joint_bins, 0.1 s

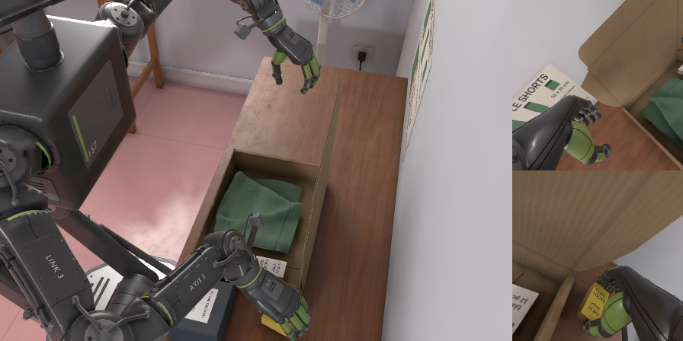R joints 71 39 -99 108 28 -73 93, 501 -144 47, 4 0 -100, 99 -16 5, 67, tips 15 6 124, 21 89 125, 4 88 126, -13 86 122, -28 86 109. L joints 58 88 -48 127 77 -66 31, 406 338 253, 0 1 -100, -98 18 1, 49, tips 15 -15 124, 21 -79 125, 4 -79 125, -13 -79 121, -28 -81 109. Torso joints 408. Base. Camera 582 -659 1041, -17 66 -73, 97 26 0

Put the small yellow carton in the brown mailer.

130 130 130 133 131 124 127 139 128 128 128 128 128 128 128 128 128 128 128 128 128 128 128 128 128 128 128 128 128 128 130 128 128 128 128 128 128 128 128 128 128 128 128 128 128 128 128 128 128 128
